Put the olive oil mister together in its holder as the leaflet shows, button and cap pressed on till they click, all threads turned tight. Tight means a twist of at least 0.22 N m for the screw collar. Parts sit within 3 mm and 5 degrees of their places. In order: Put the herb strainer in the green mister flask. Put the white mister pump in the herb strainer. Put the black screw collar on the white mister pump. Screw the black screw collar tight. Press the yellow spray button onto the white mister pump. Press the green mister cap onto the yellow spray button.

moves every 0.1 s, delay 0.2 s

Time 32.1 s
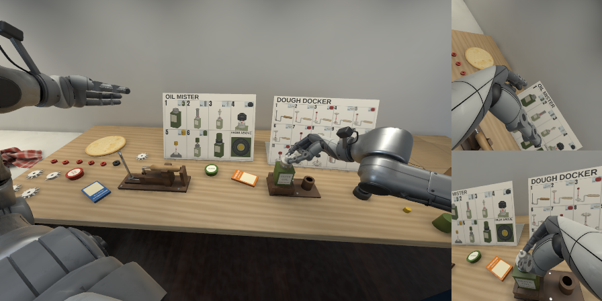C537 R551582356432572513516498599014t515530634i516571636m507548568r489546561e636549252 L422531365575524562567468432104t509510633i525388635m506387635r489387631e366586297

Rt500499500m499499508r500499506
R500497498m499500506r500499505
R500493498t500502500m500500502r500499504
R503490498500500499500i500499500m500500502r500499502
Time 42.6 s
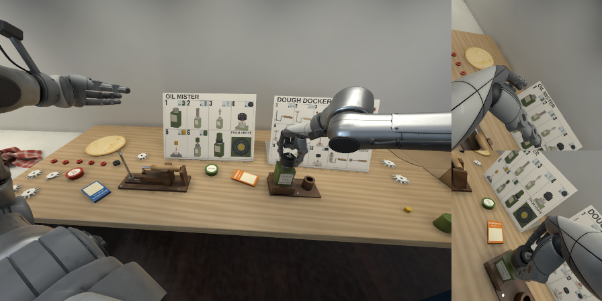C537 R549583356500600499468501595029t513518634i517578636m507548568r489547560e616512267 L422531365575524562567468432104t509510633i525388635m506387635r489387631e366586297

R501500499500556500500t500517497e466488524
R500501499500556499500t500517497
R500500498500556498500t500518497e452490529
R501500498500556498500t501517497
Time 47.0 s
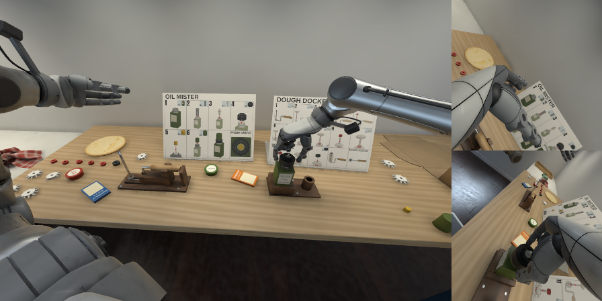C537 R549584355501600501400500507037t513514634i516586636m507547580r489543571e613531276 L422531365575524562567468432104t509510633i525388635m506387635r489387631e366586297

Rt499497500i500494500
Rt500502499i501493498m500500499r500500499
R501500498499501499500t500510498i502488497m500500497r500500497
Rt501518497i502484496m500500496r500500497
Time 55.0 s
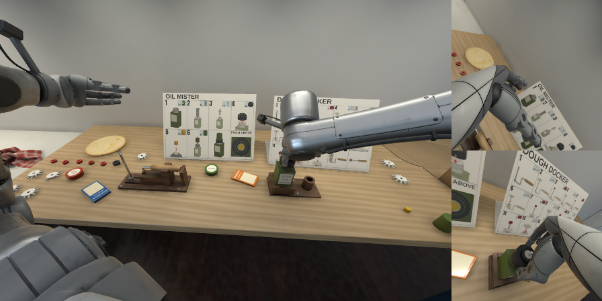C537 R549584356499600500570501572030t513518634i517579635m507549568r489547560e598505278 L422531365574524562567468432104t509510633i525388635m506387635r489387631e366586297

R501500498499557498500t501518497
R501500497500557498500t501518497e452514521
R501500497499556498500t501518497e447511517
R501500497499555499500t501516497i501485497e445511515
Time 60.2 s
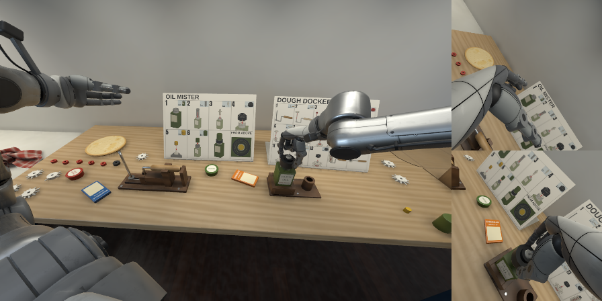C537 R549585356500600499466501594028t513519634i517579636m507548568r490545561e610503267 L422531365575524562567468432104t509510633i525388635m506387635r489387631e366586297

R500500499501555499500t501517497
R500500499500556499500t501517497e453489526
R500500499500557499500t501517497
R501500498500557498500t501517497e445495526
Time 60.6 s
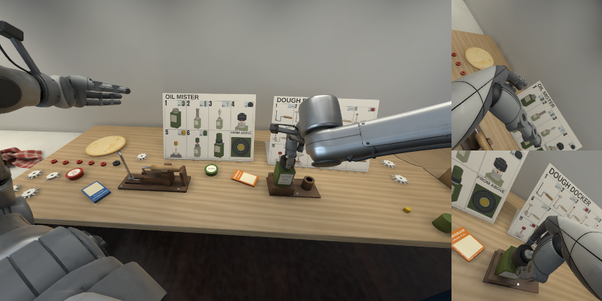C537 R549585356499600500537500593028t513519634i517579636m507548568r489547560e602500272 L422531365575524562567468432104t509510633i525388635m506387635r489387631e366586297

R501500498499557498500t501517497
R501500498499557498500t501517497
R501500498499556499500t501517497e451515524
R501500497500556499500t502518497i502483496
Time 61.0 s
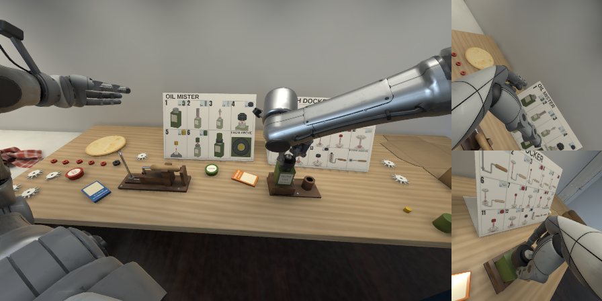C537 R550585356499600500596501528029t513518634i517578635m507548568r489547560e578500284 L422531365574524562567468432104t509510633i525388635m506387635r489387631e366586297

R501500497499556499500t502518497
R500500497499556499500t501516498i501485497e457525518
R500500497499541499500t501507499i500493499
R499499498500519499500t500501500i500501500
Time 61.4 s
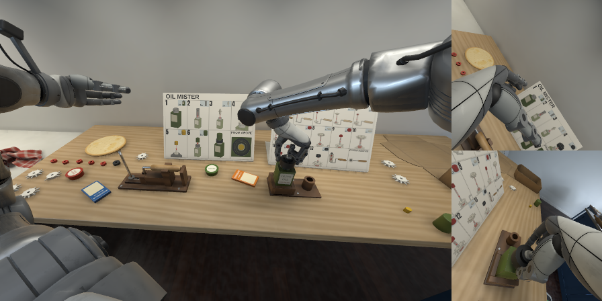C537 R550585356499600500587501450029t513518634i517578635m507548568r489547560e562507291 L422531365574525562567468433104t509510633i525388635m506387635r489387631e366586297

Rt500499500
hold
Rt500499500i500501500
Rt500499500i500502500
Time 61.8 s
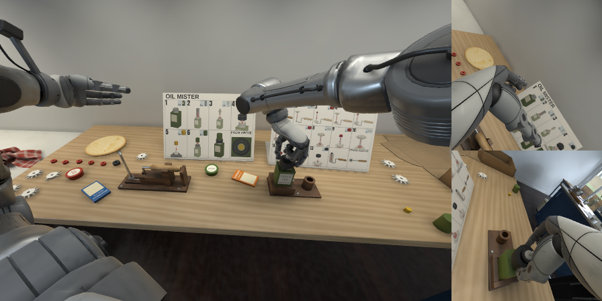C537 R550585355500600500577500436032t513516634i517580636m507548568r489547560e559509293 L422531365575524562567468432104t509510633i525388635m506387635r489387631e366586297

Rt499495500i500507500m500500502r500499502
R501499498500494500500i500507500m500499506r500498506
R501499498500473500500t500498500m500500506r501497507e505486494
R500499499500454500500t500501500m500500507r501498507
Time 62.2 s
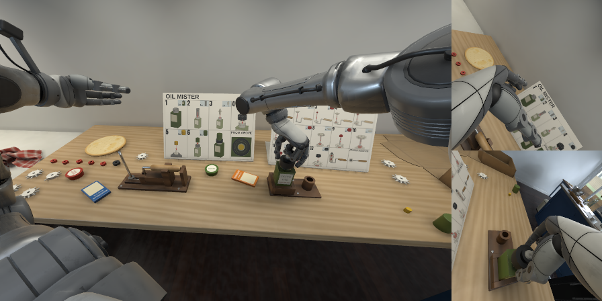C537 R550585355500600500579500439039t512512634i517586636m507548570r489546563e559509292 L422531365575524562567468432104t509510633i525388635m506387635r489387631e366586297

R500498498500445500500t500502500m500500506r500499505
R500498498500443500500m500499505e531474481
R500499499500443501500t500501500r500500502
R499499499500443501500
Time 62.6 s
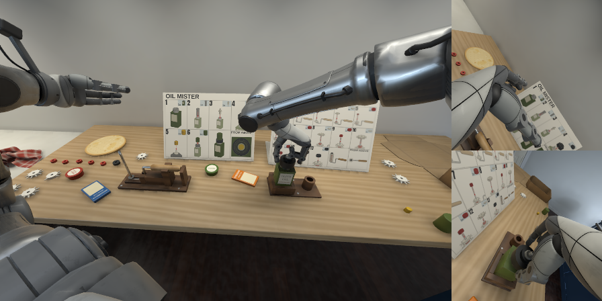C537 R550585356501600499600499496038t512513634i517587636m507548578r489544570e565500288 L422530365575524562566468432104t509510633i525388635m506387635r489387631e366586297

R499499498501444501500e548493478
R499499498501444502500
R499499497500443502500e553506477
R500499497500443502500
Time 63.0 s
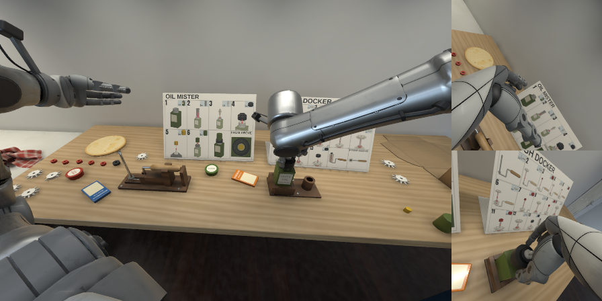C537 R549585356501600499572499570038t512513634i517587636m507547580r489544571e582494279 L422531365575524562566468432104t509510633i525388635m506387635r489387631e366586297

R500499497501443502500e544513479
R501499498501446502500
R501499498500455502500e514500488
R501499498500464502500e497491495
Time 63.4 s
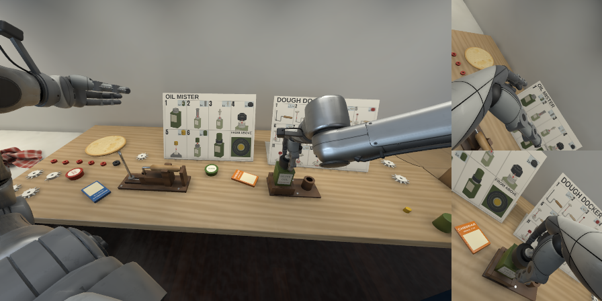C537 R549585355502600499489501599038t512514634i517587636m507547580r489544571e604497268 L422531365575524562566468432104t509510633i525388635m506387635r489387631e366586297

R500498500501468501500e497496499
R500497500501469501500e518524503
R500499499500467501500e536557507
R502500498500465501500e536573510
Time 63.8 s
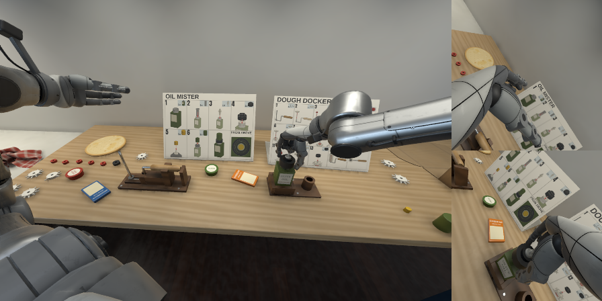C537 R549585356501600500443501582038t512514634i517587636m507547580r489544571e607499267 L422531365575524562566468432104t509510633i525388635m506387635r489387631e367586297

R503500497499461500500e521573516
R502499497499453500500
R500498497499446500500t500501500i499497500
R499499498499443500500t501504500i500493500e463534538
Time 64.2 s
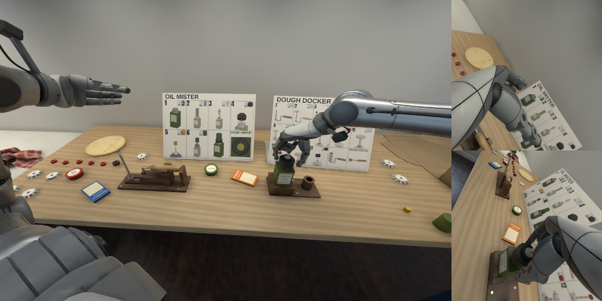C537 R549586355501600500408501539038t513514634i517588636m507547580r489544571e616526273 L422531365575525562567468432104t509510633i525388635m506387635r489387631e365586297

R500499498499453500500t501507500i500491500
R500500498499475500500t501509500i500490500
Rt500501500i500499500
Rt500504499i501493499r500500499
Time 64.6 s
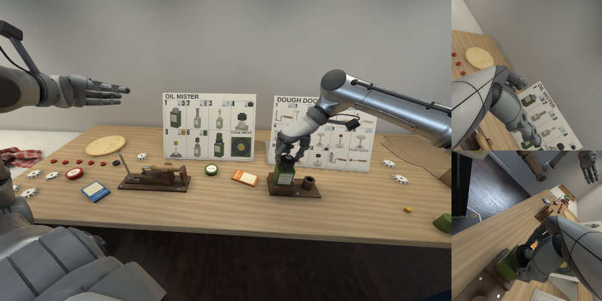C537 R549585355499600501403500478030t513518634i516581636m507547580r489544571e606536283 L422531365575524562567468433104t509510633i525388635m506387635r489387631e366586297

Rt500512498i502485497m500500497r500500497
Rt501518497i503480495
R501499499500511500500t501518497m500500496r500500497
R501499499500532500500t501521496i502479495m500500497r500500497e525488479
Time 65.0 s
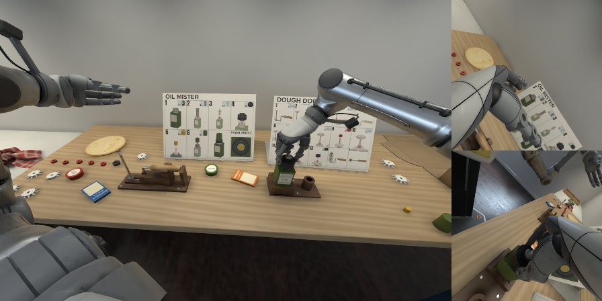C537 R549585355500600500403500477029t513518634i516579635m507547578r489544569e605536284 L422531365575524562567468432104t509510633i525388635m506387635r489387631e366586297

R501499498500549500500t501521496m500500497r500500497
R501499498501555500500t501521496m500500497r500500497
R501500499501552500500t501521496m500500497r500501497e515457473
R500499499501545500500t501521496m500500497r500501497e499447480
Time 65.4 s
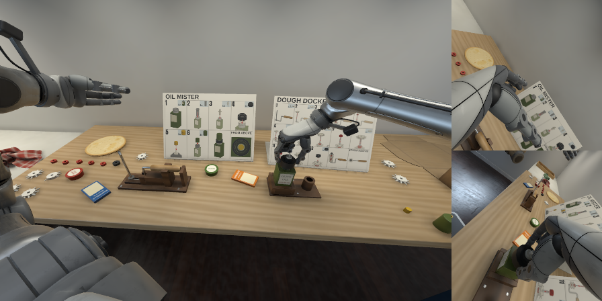C537 R549586355501600499403501526028t513519634i516579635m507547574r489544566e613531277 L422531365575524562566468432104t509510633i525388635m506387635r489387631e366586297

R500499499501540500500t501521496m500500497r500501497e487445486
R501500498501538500500t501521496m500500497
R501500497501537500500t501521496m500501498r500501498e488474496
R501500498501537500500t501521496e500503502
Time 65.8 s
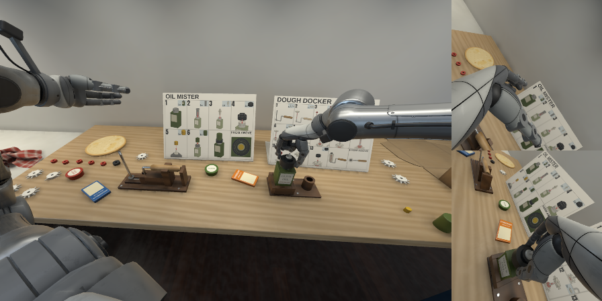C537 R549585356501600499443502582028t513518634i516579635m507547569r489545561e613507267 L422531365575524562567468432104t509510633i525388635m506387635r489387631e366586297

R501500499501541500500t501521496m500501499r500501499
R501500499501548500500t501521496
R500500499501554499500t501520496
R500500499501556499500t501521496
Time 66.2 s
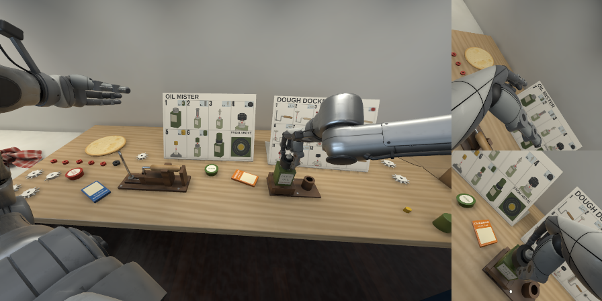C537 R549585356500600499499501600029t513519634i516579635m507548568r489546560e610507270 L422531365575525562567468432104t509510633i525388635m506387635r489387631e366586297

R500500499500557499500t501521496e453491528
R501500498500557499500t501521496
R501500498500557498500t501521496
R501500498499557498500t501521496e443499525
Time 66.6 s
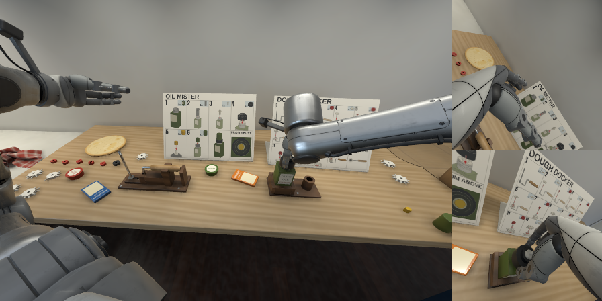C537 R549586356499600500564501577029t513519634i516579635m507548568r489546560e599505277 L422531365575524562567468432104t509510633i525388635m506387635r489387631e366586297

R501499497499557498500t501520496
R501499497500557498500t501520496e450510521
R501500497499556498500t501521496e450513519
R501500497499556499500t501521496e444511517
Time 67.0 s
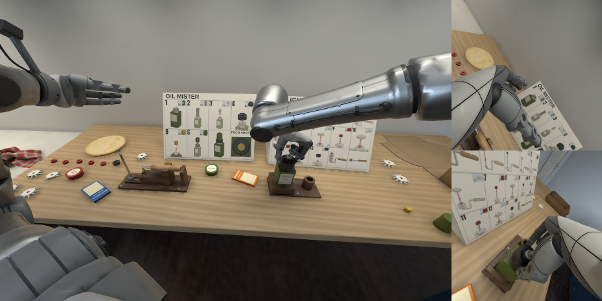C537 R550585356499600500600501506029t513518634i516578635m507548568r489546560e579504286 L422531365574524562567468433104t509510633i525388635m506387635r489387631e366586297

R500499497500548499500t501521496e454513513
R500499498500528499500t501522496i502482495
R500499498t501522496
Rt501523496
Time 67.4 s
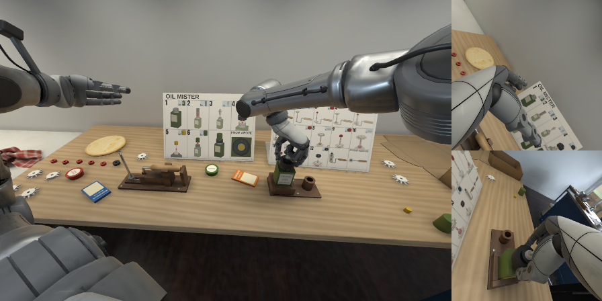C537 R550586355500600500580500439030t513517634i518578635m507548568r489546560e561508292 L422531365574525562567468433104t509510633i525388635m506387635r489387631e366586297

Rt501523496
Rt501514498i500489498
Rt500502500i500498500
Rt500499500i500501500
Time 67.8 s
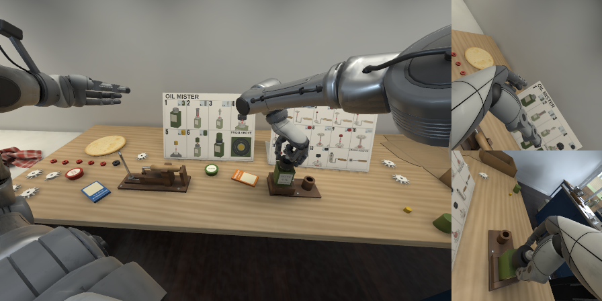C537 R550586355500600500578500437030t513517634i518577635m507548568r489546560e559509293 L422531365575524562567468432104t509510633i525388635m506387635r489387631e366586297

R500499497500501500500
Rt500499500
Rt500499500i500501500
Rt499496500i500503500
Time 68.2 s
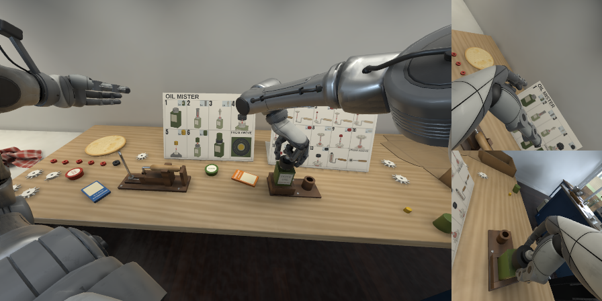C537 R550586355500600500577500437033t513515634i518580635m507548568r489546560e559509293 L422531365575524562567468432104t509510633i525388635m506387635r489387631e366586297

Rt499494500i499510500m500499505r500498504
Rt499496500m500499506r500499506
Rt500499500i499506500m500500506r500499506
R501498499t500502500i499501500m499500507r500499506
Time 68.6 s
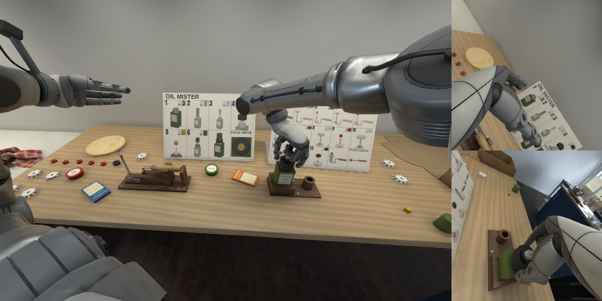C537 R550586355500600500577500436040t512511634i518586636m507547571r489545562e559509293 L422531365575524562567468432104t509510633i525388635m506387635r489387631e366586297

R501494499i499500500r500499505
R501488498m500500504r500499504
R503480498500499500500m500500502
R508474498501497500500i500497500e496485495
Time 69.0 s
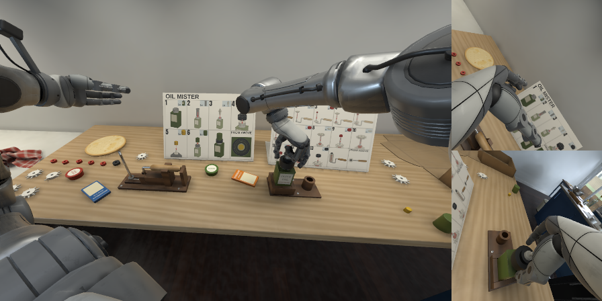C537 R550583355500600500577500436041t512512634i516589635m506547579r489544570e559509292 L422531365575524562567468432104t509510633i525388635m506387635r489387631e366586297

R518472499501494500500t501504500i500494500
R530474500502490500500t501507500i500491500
R543478500502486501500t502509500i500490500e522476484
R552481500503483502500t501508500i500495500e527474480
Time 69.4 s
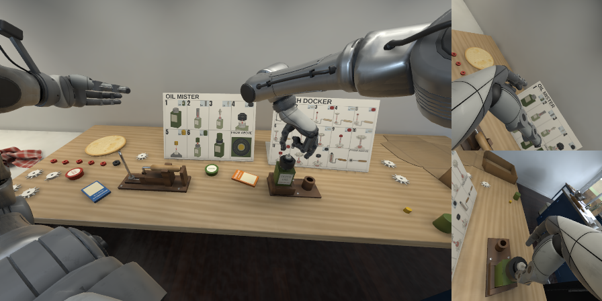C537 R555574356500600501581500441036t513514634i516585635m506547580r489543571e560503290 L422531365575524562567468432104t509510633i525388635m506387635r489387631e366586297

R556483500504481501500t501507500i500495500e535478478
R558484500504480501500t499498500e542485477
R558485499504480501500t500504499i501489498m500500498r500500498e548491476
R557487496504480501500t500501500i499498500m500500501r500500501
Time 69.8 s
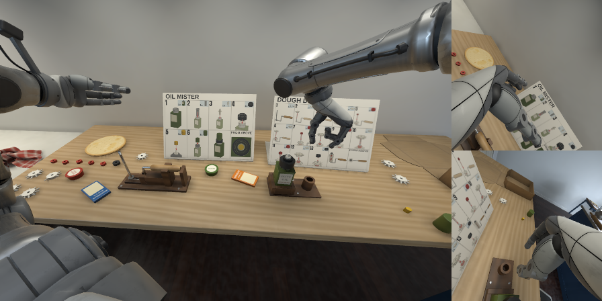C537 R579566357497600505594505467023t514523634i517577636m506547580r489543571e577491279 L422531365575524562566468432104t509510633i525388635m506387635r489387631e366586297

R556489493504480501500t500504500i499501500m500500501r500500501
R556490490504480501500t500503500i500499500m500500501r500500501
R556491488504480501500t500510498i501490498m500500497r500500497
R556492487504480501500t500501500i500501500m500500501r499500500e543502463
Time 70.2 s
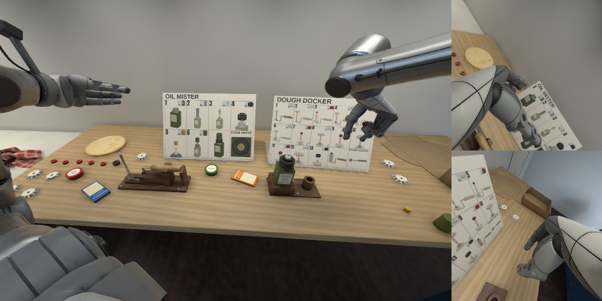C537 R602561355493599508600507495019t514526634i516574635m507547580r489543572e597488266 L422531365575524562566468432104t509510633i525388635m506387635r489387631e366586297

R556493487504480502500m500500501r500500501e540504462
R555493487504480502500e538509463
R555493486504480501500e536513464
R556492487505480501500e533515466
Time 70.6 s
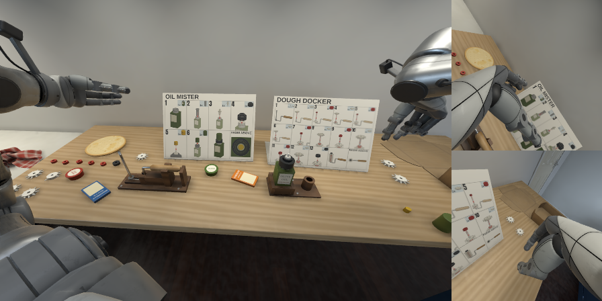C537 R625559351488599510596509525017t515527634i517574635m507547580r489543571e615490250 L422531365575524562566468432104t509510633i525388635m506387635r489387631e366586297

R556492487505480502500e529517470
R554494487504480502500e525519474
R550499487504480501500e522521478
R542507486504481501500e521522481
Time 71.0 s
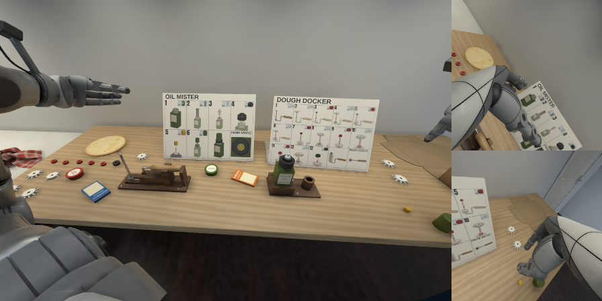C537 R644556347483598510587510549018t515527634i517574635m507547580r489543572e624494240 L422531365575524562566468432104t509510633i525388635m506387635r489387631e366586297

R529518486505481501500e520523482
R516531486505480502500e518524483
R504544485504480502500
R497551485504480502500
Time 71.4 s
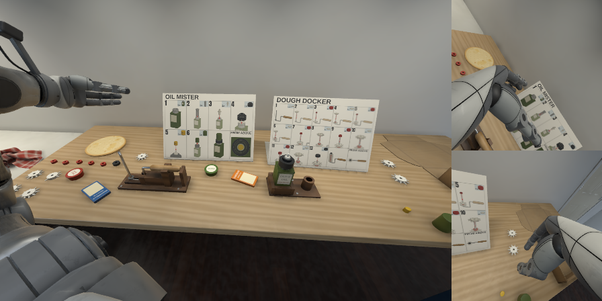C537 R660563341478597510566507575018t515527634i517574635m507547580r489543572e635505229 L422531365575524562566468432104t509510633i525388635m506387635r489387631e366587297

R493553484504480502500
R493554484504480502500e513530490
R492554485504480502500
R493552486503481502500
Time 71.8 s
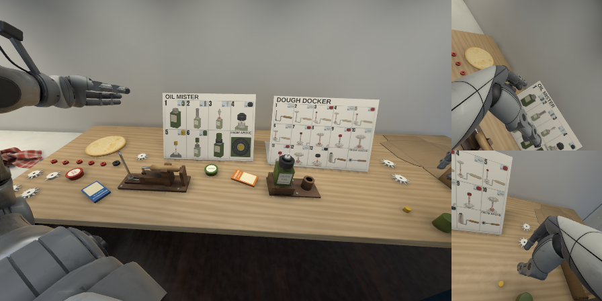C537 R658582336474596508545505589018t515527634i517574635m507547580r489543572e640515224 L422531365575524562566468432104t509510633i525388635m506387635r489387631e366586297

R493547487503483502500
R494539489503486502500
R496527492502490501500
R497515495501494501500
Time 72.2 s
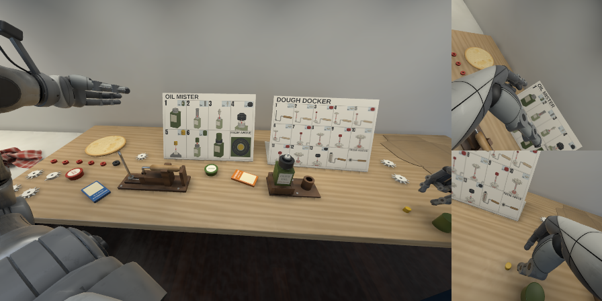C537 R655602331471596505520501598018t515527634i517574635m507547580r489543572e644528222 L422531365575525562567468432104t509510633i525388635m506387635r489387631e365586297

R498506497
hold
hold
hold
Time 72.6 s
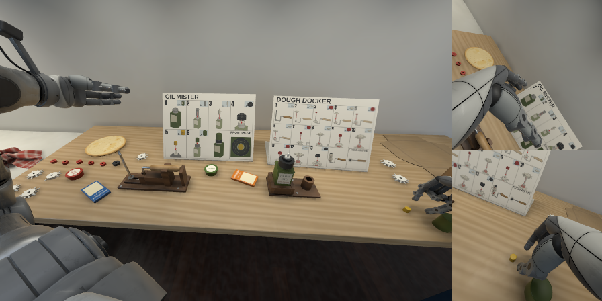C537 R654609329470595504513500599018t515527634i517574635m507547580r489543572e646534221 L422531365575524562567468432104t509510633i525388635m506387635r489387631e365586297

R498501500t500502500i499499500
R495504500t500501500i499500500e499498505
R493508500t500506499i500495499m500500499r500500499
R491510501t500501500i500499500m500501500r500500499
R491511501t500499500m500500501r499500500
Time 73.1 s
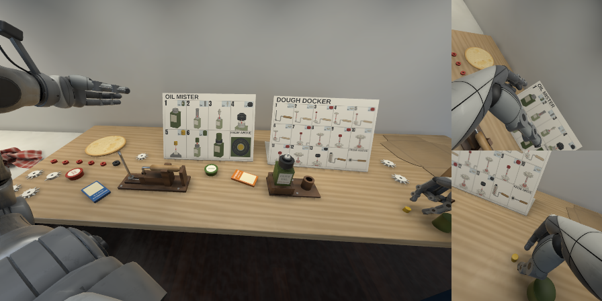C537 R653610329470595504513500599016t515528634i516574635m507547580r489543572e645534222 L422531365575524562567468432104t509510633i525388635m506387635r489387631e365586297

R491510501t500503500i501496500m500500499r500500499
R493507500t500499500i500500501m500500501r500500501
R496504500t501503500i500497500
R499502499t501505501i500496500m500500501r500500501
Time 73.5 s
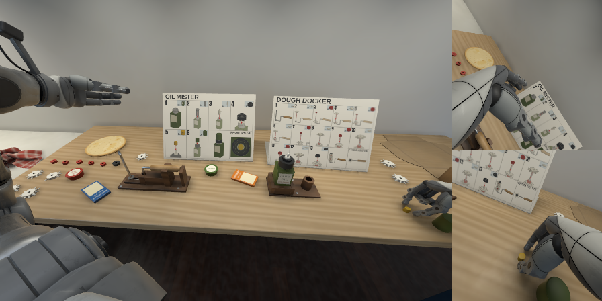C537 R649615330470595504513500599012t515531634i517571635m507547579r489543571e645535223 L422531365575524562567468432104t509510633i525388635m506387635r489387631e366586297

Rt501509501i500494500
Rt500503500i500495500
Rt500504500i500495500
Rt500503499i500497499
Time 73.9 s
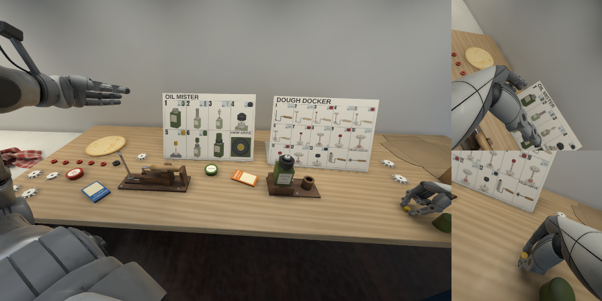C537 R649616330470595504513500599004t516537635i517566636m507547581r489543572e645535223 L422531365575524562567468432104t509510633i525388635m506387635r489387631e366586297

Rt501511497i501492497m500500498r500500498
Rt502517494i503486495m500500496r500500497
Rt502518494i503484494r500500497
Rt501517494m500500497r500500497
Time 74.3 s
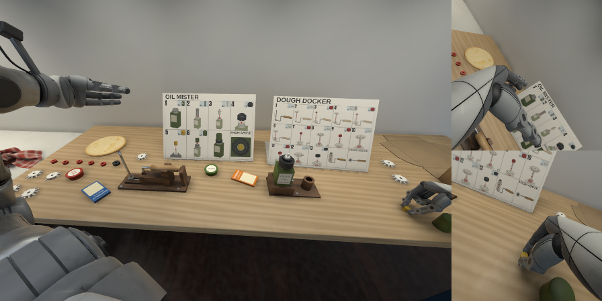C537 R649616330470595504513500599001t517538634i517565635m507547579r489543570e645535223 L422531365575524562567468432104t509510633i525388635m506387635r489387631e366586297

Rt501516494i502483494m500500497r500500497
Rt501516494i502484494m500500497r500500497
Rt501516494m500500497r500500497
R499498499t502516494m500500497r500501497
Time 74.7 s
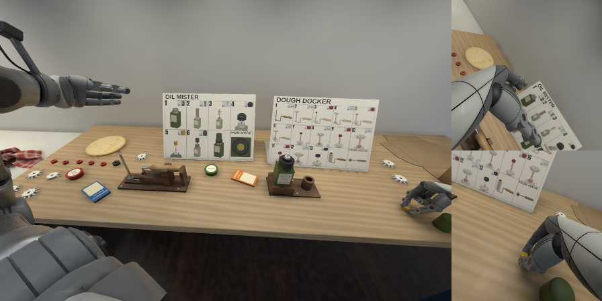C537 R649616330470595504513500599001t517539634i517564635m507547575r489543566e645535223 L422531365575524562567468432104t509510633i525388635m506387635r489387631e366586297

R499495499t501516494m500500497r500501497
R498490499t501516495m500500497r500501497
R493483501t501516495m500500497r500501498
R485477503t501516495m500501497
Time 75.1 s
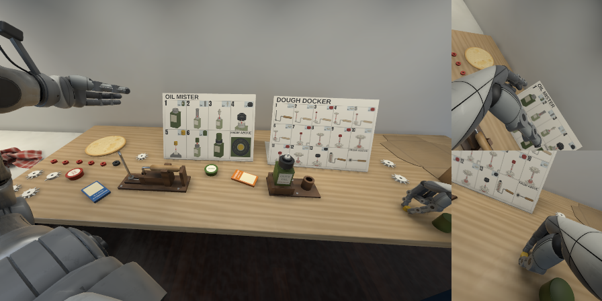C537 R649614330470595504513500599001t517539634i517564635m507547571r489544562e645534223 L422531365575524562567468432104t509510633i525388635m506387635r489387631e366586297

R473475507t501516494r500502499
R462474510t501516494e493475508
R453475512t501516494
R449476513t501516494
